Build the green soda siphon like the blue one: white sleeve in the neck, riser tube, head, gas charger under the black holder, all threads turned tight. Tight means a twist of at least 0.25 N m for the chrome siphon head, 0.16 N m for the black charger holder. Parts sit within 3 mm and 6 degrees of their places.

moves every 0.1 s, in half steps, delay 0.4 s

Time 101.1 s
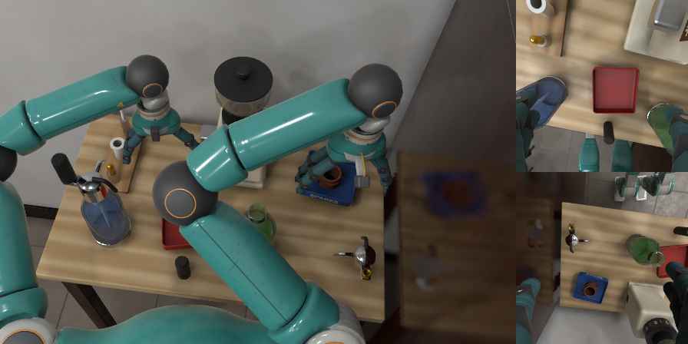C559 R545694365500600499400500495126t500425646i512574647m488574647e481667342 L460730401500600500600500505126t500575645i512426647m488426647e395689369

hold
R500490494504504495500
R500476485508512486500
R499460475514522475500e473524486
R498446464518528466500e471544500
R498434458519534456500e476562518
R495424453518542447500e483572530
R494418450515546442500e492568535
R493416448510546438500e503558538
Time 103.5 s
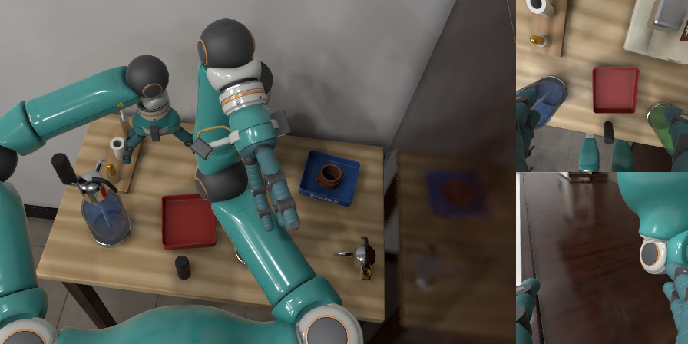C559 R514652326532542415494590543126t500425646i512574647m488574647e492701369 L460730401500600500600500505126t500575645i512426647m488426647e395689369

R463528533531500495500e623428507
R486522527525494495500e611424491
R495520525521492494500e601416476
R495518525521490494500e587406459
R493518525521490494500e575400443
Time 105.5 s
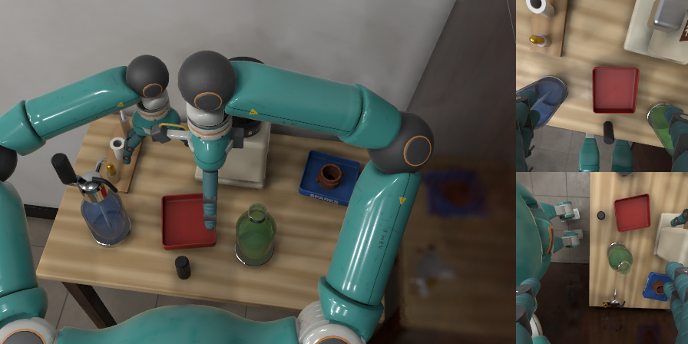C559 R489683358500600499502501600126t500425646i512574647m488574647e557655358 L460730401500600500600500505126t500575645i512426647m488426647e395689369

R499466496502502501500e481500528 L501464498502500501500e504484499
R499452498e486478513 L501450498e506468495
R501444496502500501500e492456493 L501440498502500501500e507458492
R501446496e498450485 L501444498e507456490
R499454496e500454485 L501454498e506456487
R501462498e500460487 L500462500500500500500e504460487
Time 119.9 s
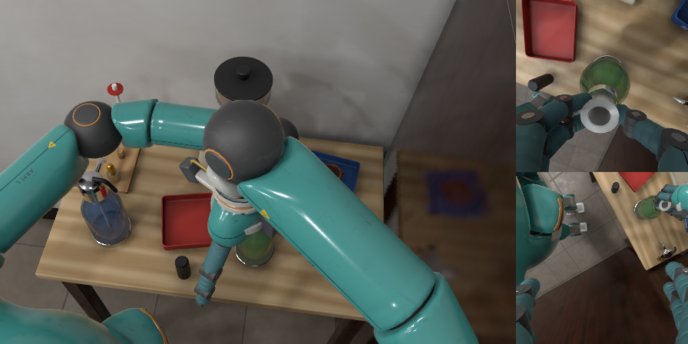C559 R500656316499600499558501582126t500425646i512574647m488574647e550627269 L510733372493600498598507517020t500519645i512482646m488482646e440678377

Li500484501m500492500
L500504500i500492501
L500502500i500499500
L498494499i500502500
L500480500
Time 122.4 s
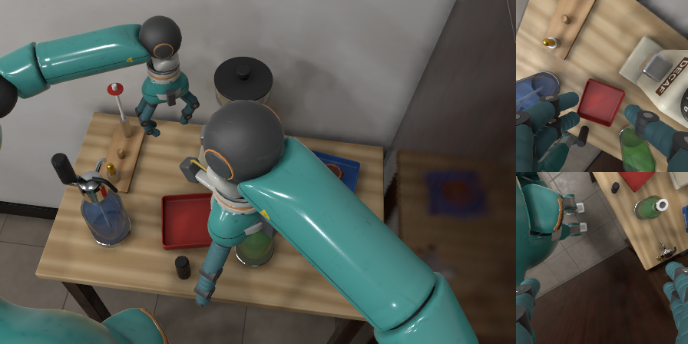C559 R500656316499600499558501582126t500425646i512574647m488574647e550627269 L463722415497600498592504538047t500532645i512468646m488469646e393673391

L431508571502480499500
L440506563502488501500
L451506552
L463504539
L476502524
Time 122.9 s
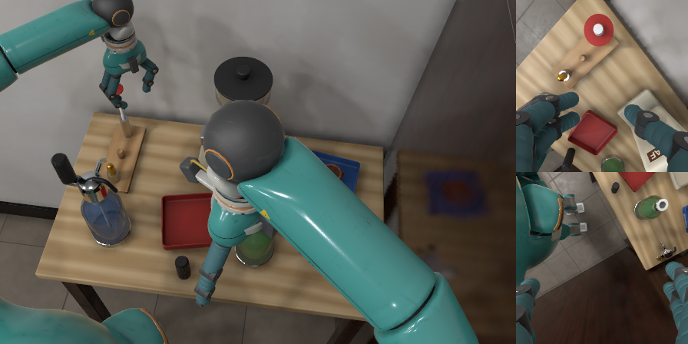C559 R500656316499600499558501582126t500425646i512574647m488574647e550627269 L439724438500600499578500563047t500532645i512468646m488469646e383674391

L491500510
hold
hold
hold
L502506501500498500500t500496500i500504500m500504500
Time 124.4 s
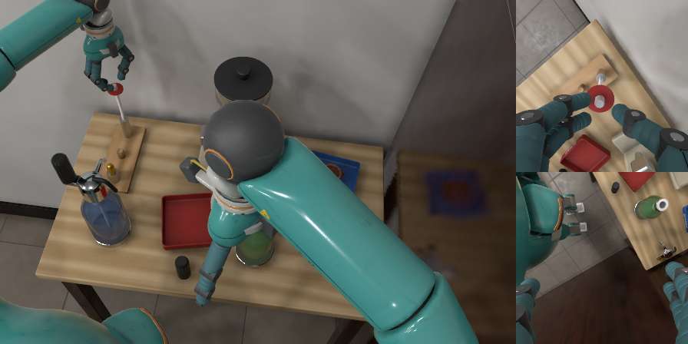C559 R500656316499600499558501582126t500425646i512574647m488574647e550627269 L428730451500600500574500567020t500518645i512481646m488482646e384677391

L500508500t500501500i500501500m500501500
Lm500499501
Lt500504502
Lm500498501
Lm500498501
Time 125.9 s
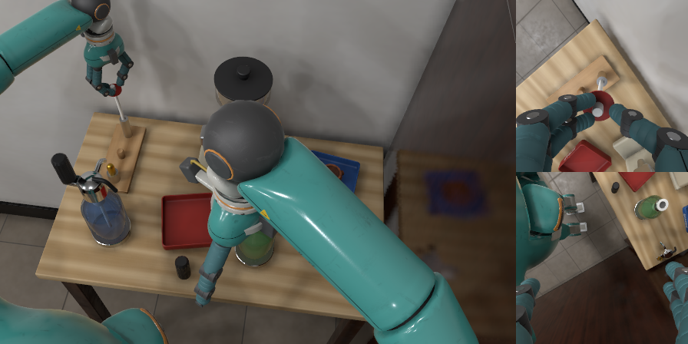C559 R500656316499600499558501582126t500425646i512574647m488574647e550627269 L427734451500600501574500567014t500516645i512485646m488485646e382679391

Lt500501500i500505500m500505500
Lt500501500i500505500m500501500
L500502500i500505500m500499500
Lt500496498i500501499m500501499
Lt500491497i500503498m500505498
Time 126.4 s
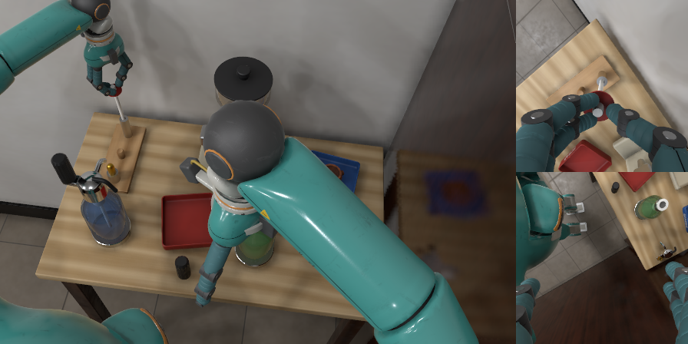C559 R501656316499600499558501582126t500425646i512574647m488574647e550627269 L427734451500600501574500567007t500513646i512489647m488488647e382679391

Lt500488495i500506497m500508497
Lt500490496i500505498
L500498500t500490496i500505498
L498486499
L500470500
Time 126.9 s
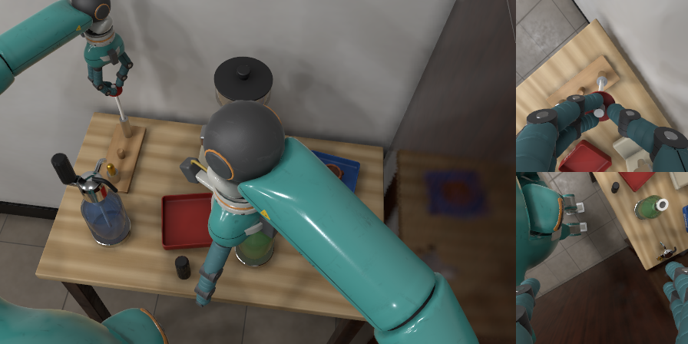C559 R501656316499600499558501582126t500425646i512574647m488574647e550627269 L427734451500600501574500567006t500514646i512493646m488490646e382679391

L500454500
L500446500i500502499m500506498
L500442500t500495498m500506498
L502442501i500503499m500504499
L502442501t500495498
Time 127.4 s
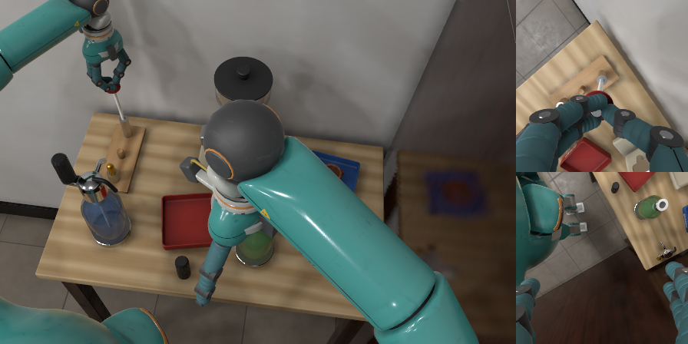C559 R501656316499600499558501582126t500425646i512574647m488574647e550627269 L427731451500600501574500567000t500508644i512497644m488492646e382678391

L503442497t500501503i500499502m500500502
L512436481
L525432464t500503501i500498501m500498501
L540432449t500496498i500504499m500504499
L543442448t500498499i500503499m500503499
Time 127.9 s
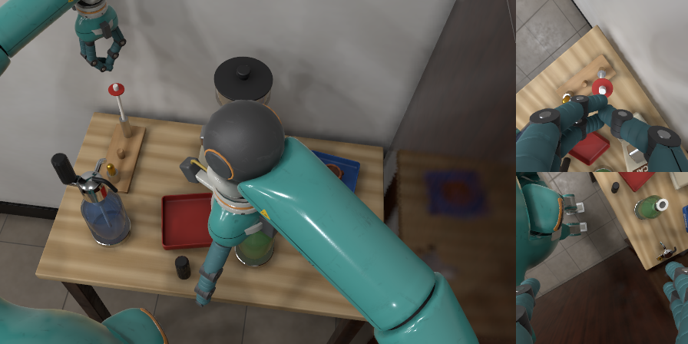C559 R501656316499600499558501582126t500425646i512574647m488574647e550627269 L427714451500600501574500567000t500505643i512497644m488496645e385671391

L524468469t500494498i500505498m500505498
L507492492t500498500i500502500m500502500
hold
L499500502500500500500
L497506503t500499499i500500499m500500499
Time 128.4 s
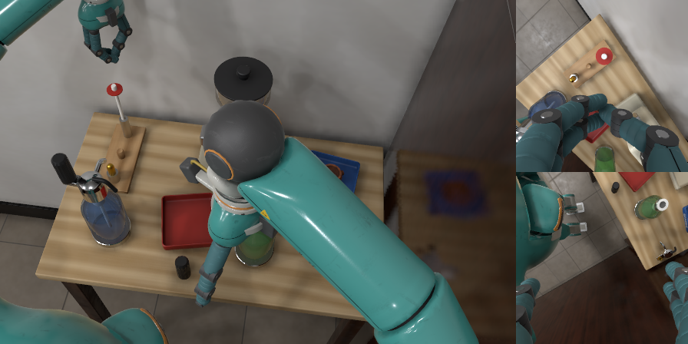C559 R501656316499600499558501582126t500425646i512574647m488574647e550627269 L434699441500600501574499567000t500506644i512497646m488496646e386663389

L494520507t500504500i500495500m500496500
L488538513t500509500i500490500m500491500
L484550520t500510500i500489500m500490500
L481560523t500507500
L478570525
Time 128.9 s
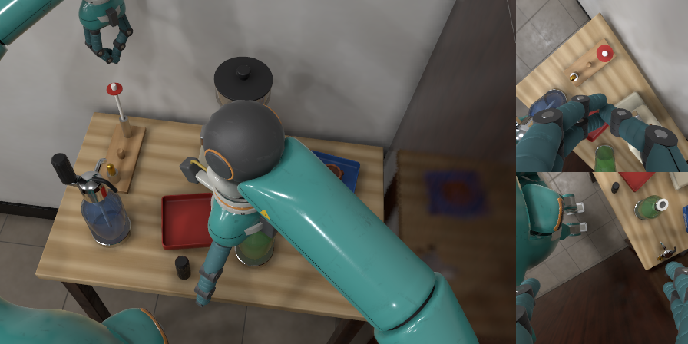C559 R501656316499600499558501582126t500425646i512574647m488574647e550627269 L435698441500600501574500567000t500506645i512496646m488496646e386663389

L477572527498500499500
L478566525
L484554520
L487542515
L493526510
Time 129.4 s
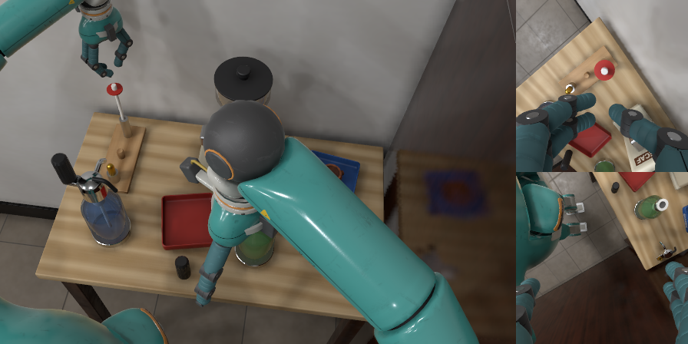C559 R501656316499600499558501582126t500425646i512574647m488574647e550627269 L430714446500600501574500567013t500516645i512485646m488486646e383669390

L496512505
hold
hold
L504510501
L506522502
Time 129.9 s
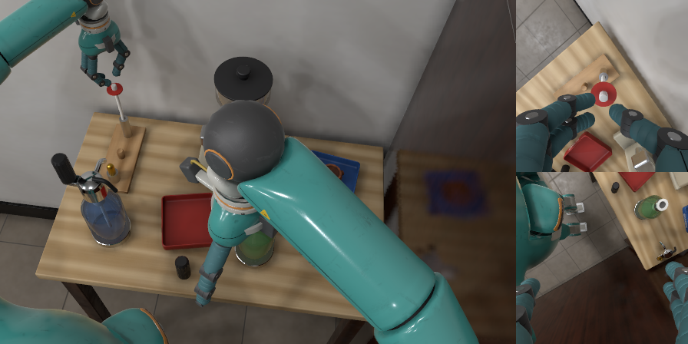C559 R501656316499600499558501582126t500425646i512574647m488574647e550627269 L426725451500600500574500567014t500516645i512485646m488485646e383675391

L504530501
L501530502
L500528500
L500520500
L500510500
L500504500
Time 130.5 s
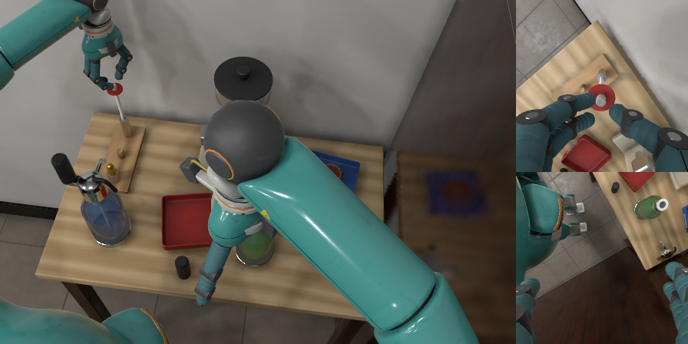C559 R501656316499600499558501582126t500425646i512574647m488574647e550627269 L427730451500600500574500567014t500516645i512485646m488485646e383677391

hold
hold
Lt500496500i500504500m500504500
hold
Lt500496500i500504500m500504500
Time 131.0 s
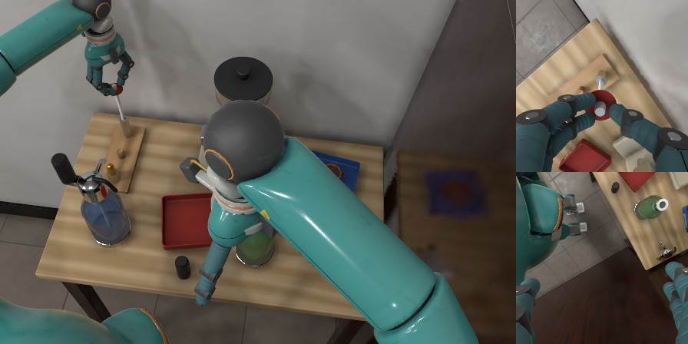C559 R501656316499600499558501582126t500425646i512574647m488574647e550627269 L427734451500600500574500567014t500516645i512485646m488486646e383679391

Lt500502500i500504500m500504500
Li500504500m500504500
Li500504500m500504500
Li500504500m500504500
Li500504500m500504500
Lt500494498i500502499m500502499
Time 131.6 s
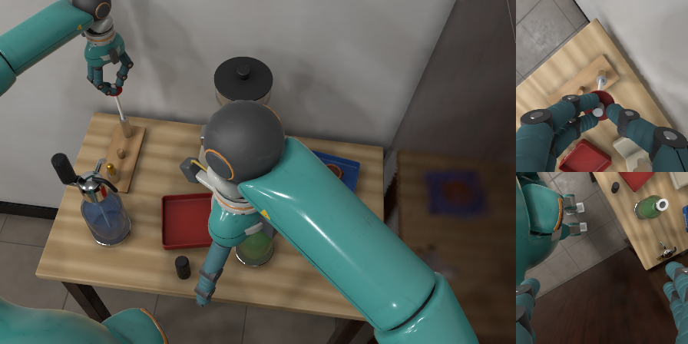C559 R501656316499600499558501582126t500425646i512574647m488574647e550627269 L427734451500600500574500567007t500513645i512489646m488490646e383679391

Lt500488496i500506497m500506497
Lt500491497i500504498m500504498
Lt500493498i500504498m500504498
Lt500493497i500505498m500505498
Lt500492497i500506498
Li500507497m500506497
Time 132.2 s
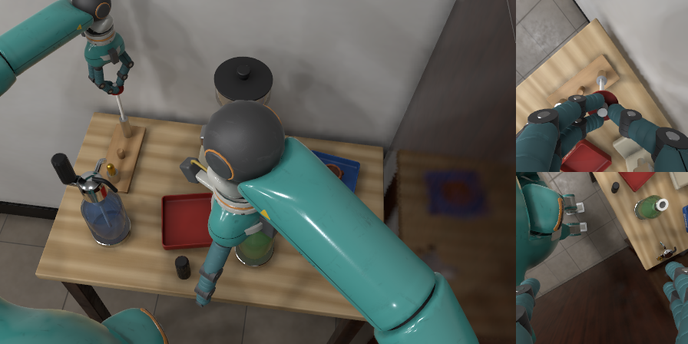C559 R501656316499600499558501582126t500425646i512574647m488574647e550627269 L427734451500600500574500567001t500513645i512494646m488495646e383680391

Lt500491496m500507497
hold
L500498500t500489495i500508496m500508496
L500492500t500490496m500507497
L500484500t500491496i500508497
L500472500i500507497m500505498
L500460500t500492497
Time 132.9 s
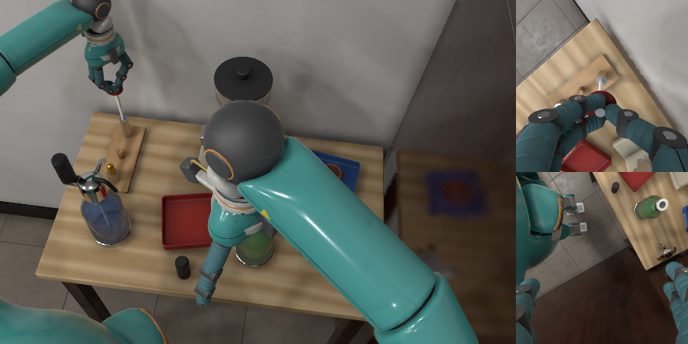C559 R501656316499600499558501582126t500425646i512574647m488574647e550627269 L427734451500600500574500567000t500511644i512495646m488496645e383680391

L500450500
L500446500m500504498
L502442501
L502440499
L502438499
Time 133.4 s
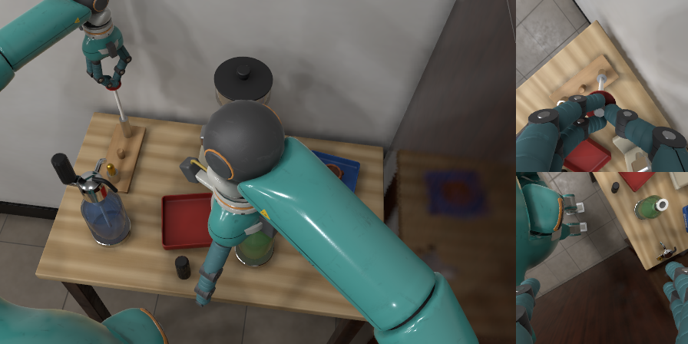C559 R501656316499600499558501582126t500425646i512574647m488574647e550627269 L427730451500600500574500567000t500510644i512495646m488498645e383677391

L512434489
L531430472
L551430455
L565434444
L570438439e522458488
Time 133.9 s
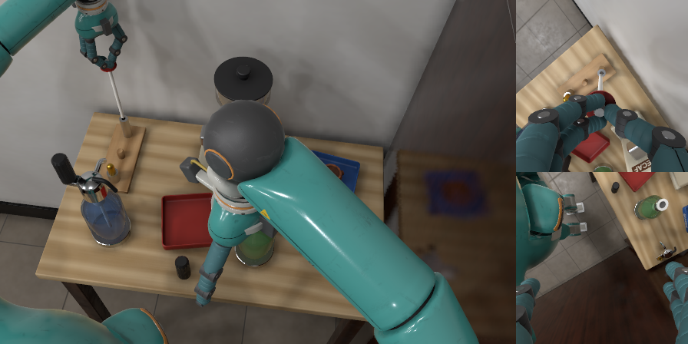C559 R501656316499600499558501582126t500425646i512574647m488574647e550627269 L427712451500600500574500567000t500510644i512495646m488498645e387670391

L571440437e527448485
L569440435e528444481
L569444435e533448479
L569442435e537446473
L569440435e547452474
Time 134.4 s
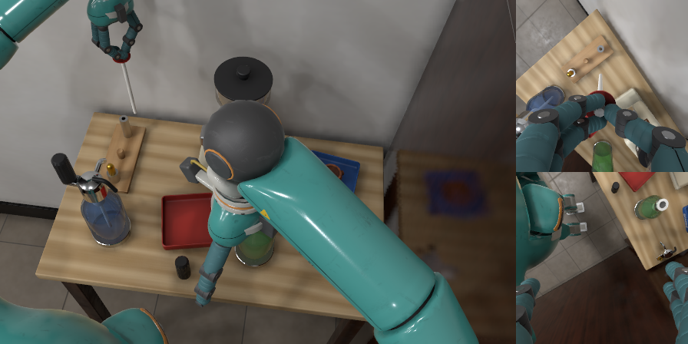C559 R501656316499600499558501582126t500425646i512574647m488574647e550627269 L441694439500600500574500567000t500510644i512495646m488498645e391660389

L569444435e550456471
L569446435e551458467
L570448431e553454461
L573456428e556464460
L576468427
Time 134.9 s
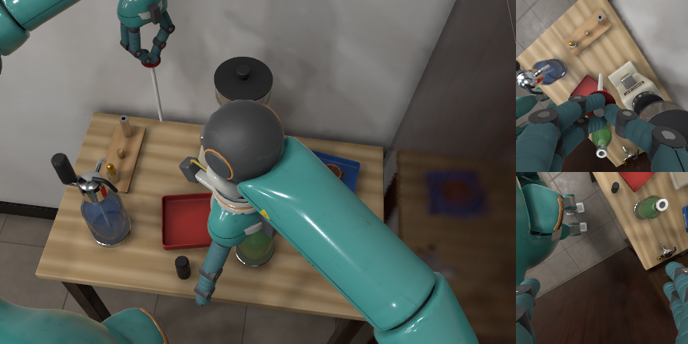C559 R500656316499600499558501582126t500425646i512574647m488574647e550627269 L458680423500600500574500567000t500510644i512495646m488498645e402646383

L577484423
L577508423
L577520425
L573532428501500498500
L571542429
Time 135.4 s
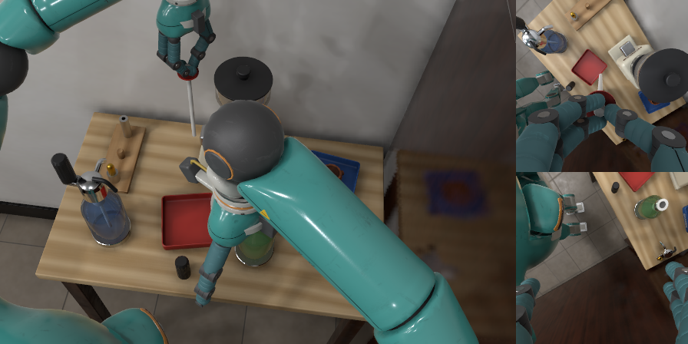C559 R500656316500600499558501582126t500425646i512574647m488574647e550627269 L479665402500600500574500567000t500510644i512495646m488498645e417635373

L565546436
L556546444
L545538455
L533530466
L520518481
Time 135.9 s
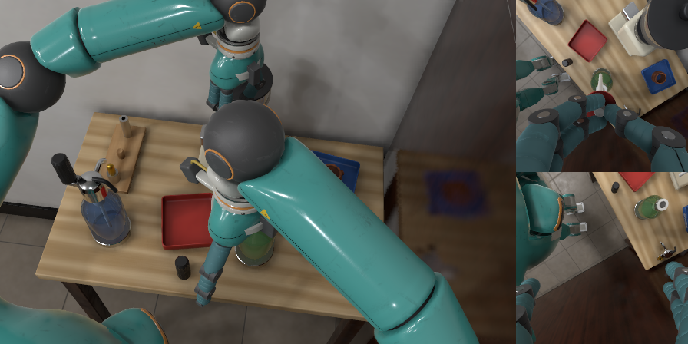C559 R501656316499600499558501582126t500425646i512574647m488574647e550627269 L500672382500600500574500567000t500510644i512495646m488498645e431636367

L509508492
hold
hold
L495514509
L492530514
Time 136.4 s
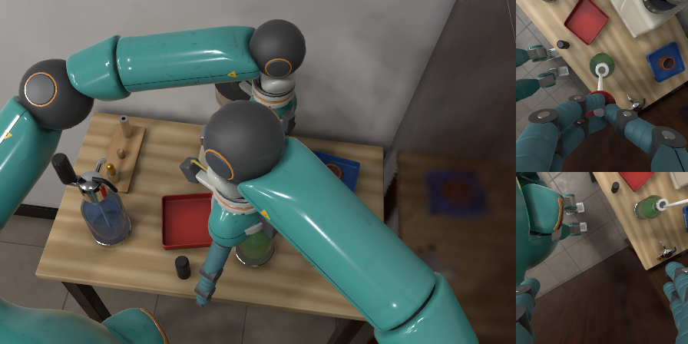C559 R501656316499600499558501582126t500425646i512574647m488574647e550627269 L511681371500600500574500567000t500510644i512495646m488498645e439640364

L493548510
L496562505502500501500e489512517
L500578500e492522521
L501586498e495532524
L500594500e495536524
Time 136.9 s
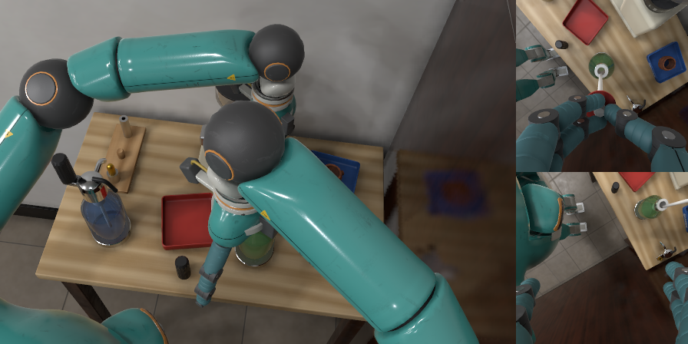C559 R501656316499600499558501582126t500425646i512574647m488574647e550627269 L510684372500600500574500567000t500510644i512495646m488498645e438641366

L499588502
L498582499
L501568498
L500554500
L500540500
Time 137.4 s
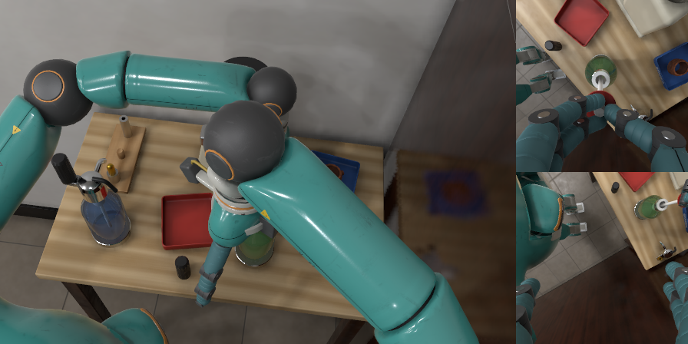C559 R501656316499600499558501582126t500425646i512574647m488574647e550627269 L510705372500600501574500567000t500510644i512495646m488498645e436648371

L500522500
hold
hold
hold
L499514502
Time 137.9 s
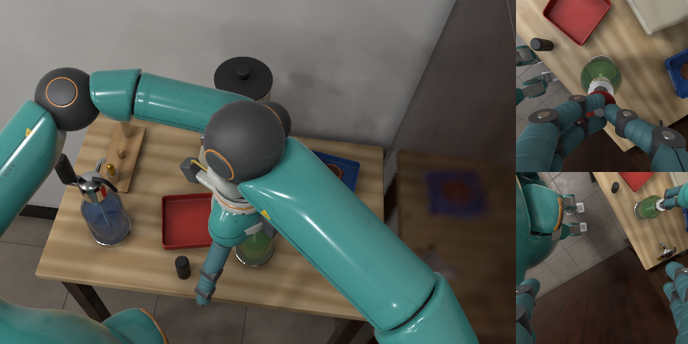C559 R501656316499600499558501582126t500425646i512574647m488574647e550627269 L510722372500600501574500567000t500510644i512495646m488498645e436656375

L499528504
L498532501
L500526500
L500522500
L500516500
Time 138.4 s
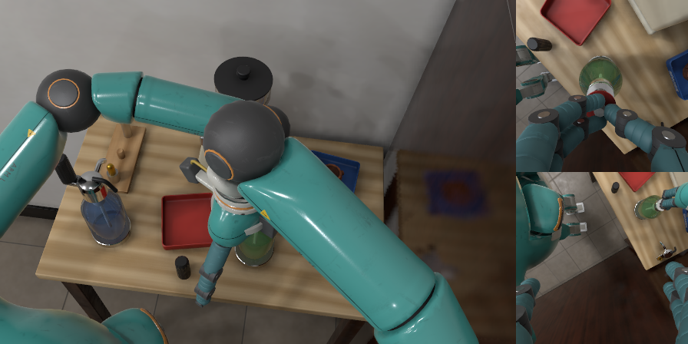C559 R500656316499600499558501582126t500425646i512574647m488574647e550627269 L510726372500600501574500567000t500510644i512495646m488498645e436657375

L500508500
L500504500
hold
hold
Rt500508500i500492500m500492500 L500502500t500498499i500501500m500498501
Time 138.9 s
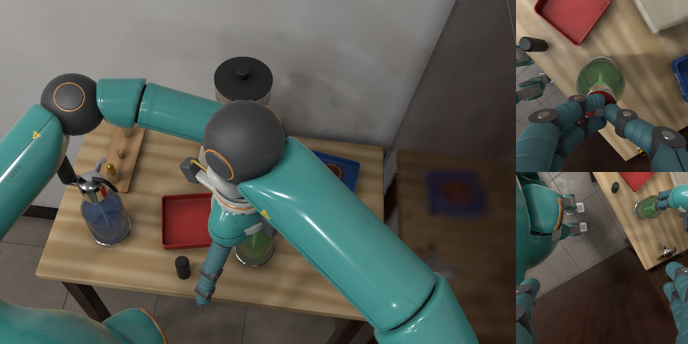C559 R500656316499600499558501582126t500425646i512574647m488574647e550627269 L510732373500600501574500567000t500510644i512495646m488498645e437660376

Rt500512500i500488500m500488500 Lt500520504i500478504m500475505
Rt500511500i500489500m500489500 L500498500t500541505i500458504m500454505
Rt500509499i500490499m500490499 L498498499t500545502i500451503m500449503
Rt500507500i500489500m500489500 L498498499t500537497i500455498m500454498
Rt500506500i500489500m500489500 L500490500t500520496i500473495m500473495
Rt500506500i500488500m500488500 L500476500i500488497m500488497
Rt500507500i500489500m500489500 L500466500498504499500i500497499
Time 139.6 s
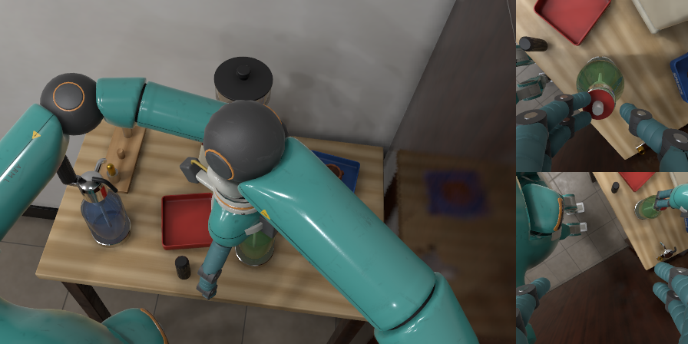C559 R501656316499600499558501582107t500437646i512561647m488561647e550627269 L510731373500600501574499567049t500537649i512470650m488471650e437660376

R502492501t500507500i500496500m500496500 L499452502497514497500
R505486504t500508500i500496500m500496500 L494442505495526496500
R522480511t500509500e495490488 L475446515489544495500
R544480519500502500500t500499500i500497500m500497500e498492485 L454462528485560494500
R568482531t500503500i500493500m500493500e504500487 L446476536483568493500
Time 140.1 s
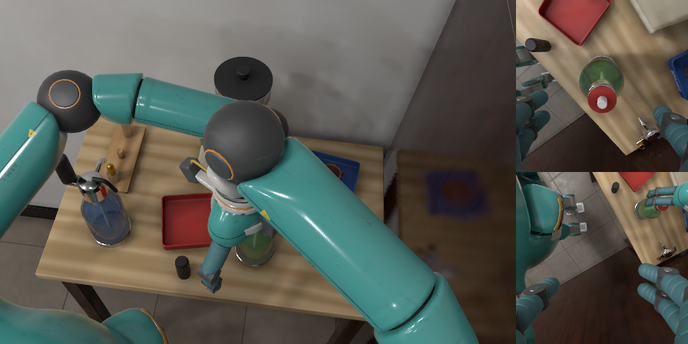C559 R501656316499600499558501582080t500447646i512545647m488545647e550627269 L510725373500600500576500565110t500564646i512437647m488437647e436658376

R586490540500504500500i500499500m500499500e503500488 L446482536481570494500
R597496545t500504500e501498490 L449484533480572498500
R599500546501504498500e499498496 L452478528481572501500
R599510546501504498500e500502506 L456476520482572505500
R598520550501504498500e499504510 L463470512481572507500
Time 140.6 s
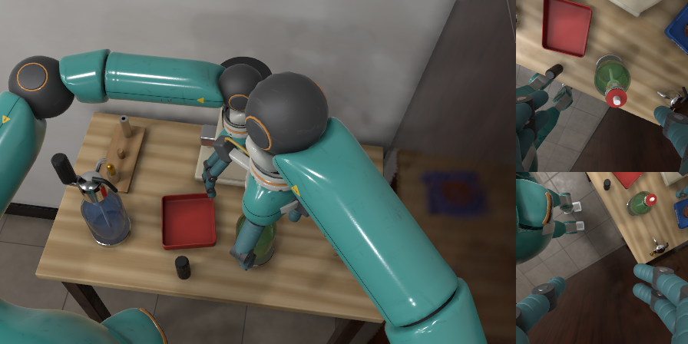C559 R512651322499600499559501581069t500454646i512540647m488540647e550626267 L500714378503599487598500521111t500564645i512437647m488437647e425657381

R597528552501504498500e500508521 L480464496481572509500e542490479
R595530551501504498500e504516530 L499458481483572509500e562468460
R593536553502504499500e505524541 L516466467486574513500e580460440
R589540553502506499500e502526549 L526476460488572513500e590466429
R580546559500506500500e495530559 L531492459491570516500e594472415
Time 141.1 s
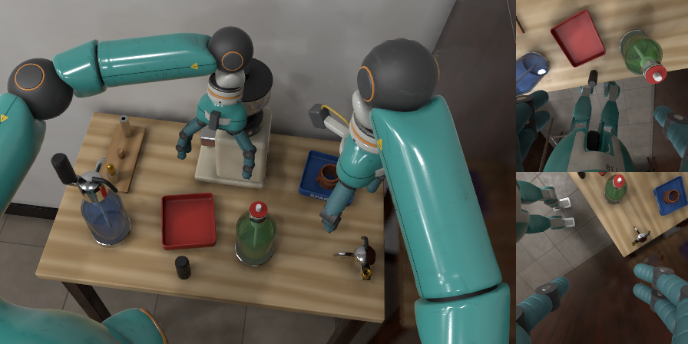C559 R539654335499600499562501579067t500457646i512541647m488541647e550626268 L488707384486595472590500456111t500564645i512437647m488437647e423660383

R571548565501504498500 L531500459493570517500e592474400
R552560570501504498500 L530514461495570517500e589488397
R533568570502506499500 L532520463497572518500e575506403
R518588560 L530532463499572518500e561518422
R504598543501504498500 L529534465501572519500
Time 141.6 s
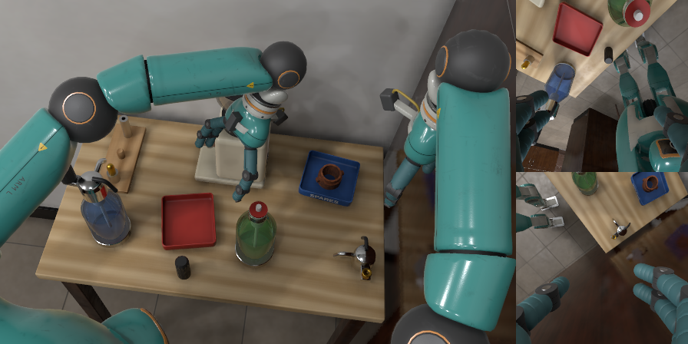C559 R561663348499600499565501576067t500457646i512541647m488541647e550632280 L492701376460589478549500413111t500564645i512437647m488437647e444652367

R498606527501506498500 L527538466503572520500
R499610516 L524544468505572518500
R499610510502504501500 L522546469509572517500
R498612508502504501500 L522548469510572515500
R499612504502504501500 L521552471513572514500e507480448
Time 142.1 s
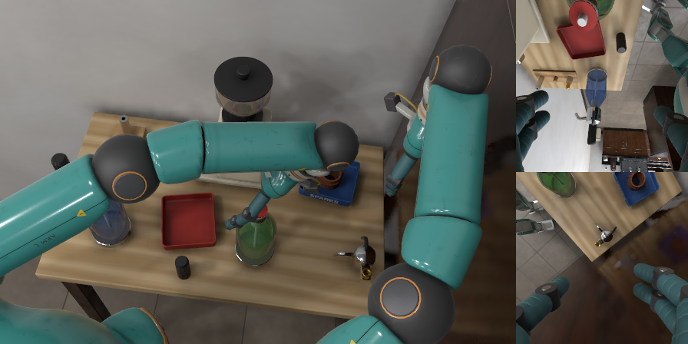C559 R569687365500600499569501573067t500457646i512541647m488541647e548644295 L500708365440578514477500403111t500564645i512437647m488437647e462653343

R501612502500504500500 L519556472513570512500
R501610502501504498500 L514562475516570509500
R499612502 L511570478517570507500
R499610502500502500500 L507578483515566505500e507508483
R500610500 L503586488513558504500e510526501
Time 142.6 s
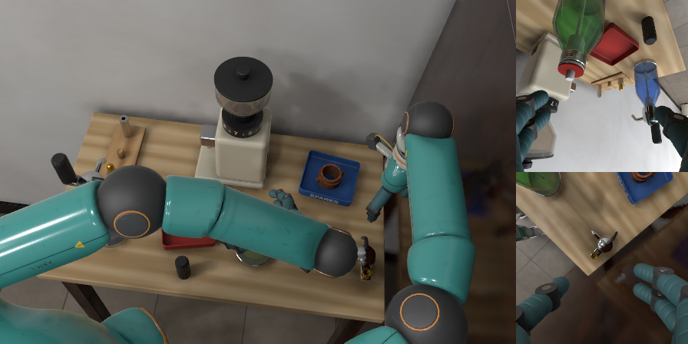C559 R569715367500600500571500570067t500457646i512541647m488541647e556655293 L506719359451567556425500434111t500564645i512437647m488437647e466651330

R502600501 L502584494508536502500e515550519
R502582501 L501572496e514562531
R501560502 L501556498e512558524
R500548500 L500544500e508544517
R500526500 L500524500e503524511
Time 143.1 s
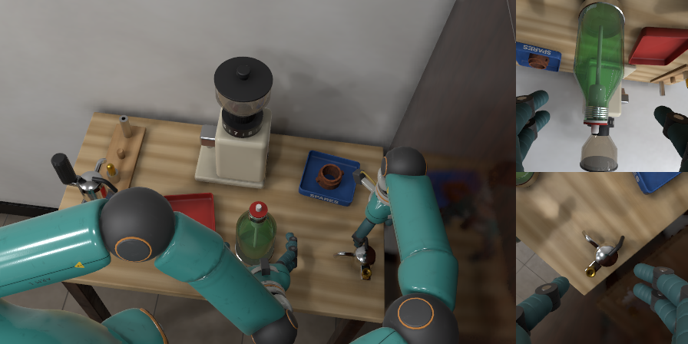C559 R569748367500600499573501568067t500457646i512541647m488541647e559669295 L510742354494553584400499494111t500564645i512437647m488437647e468652322

R500510500
hold
hold
R507514498 L499514510e499516518
R515530498502500501500 L500526523e497530532
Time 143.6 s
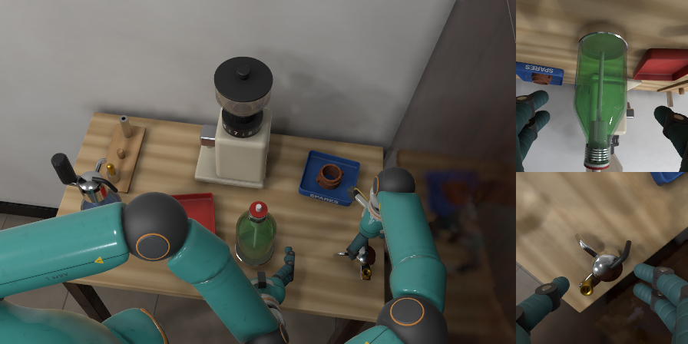C559 R569761367500600499573501568067t500457646i512541647m488541647e559678297 L510753354496553585400500495111t500564645i512437647m488437647e471665328

R513550500 L499536537e496534534
R508556500 L500534548501502498500e495528532
R502560499 L497536551e489534543
R502552501 L497532551e488534542
R500542500 L497528545e491528531
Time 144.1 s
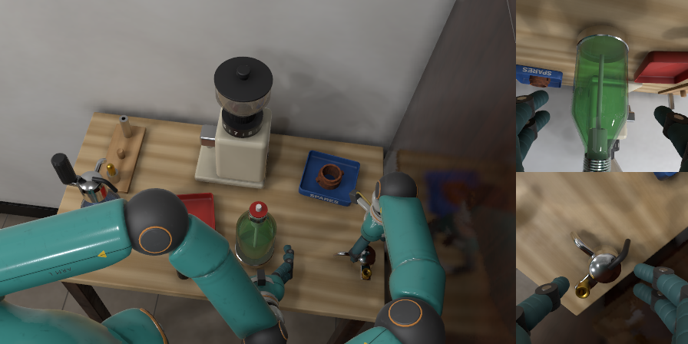C559 R571765367500600500573500568067t500457646i512541647m488541647e559680297 L510757357496553585400500495111t500564645i512437647m488437647e471668331

R500532500 L499522533
R502514501 L499510518
R500504500
hold
hold
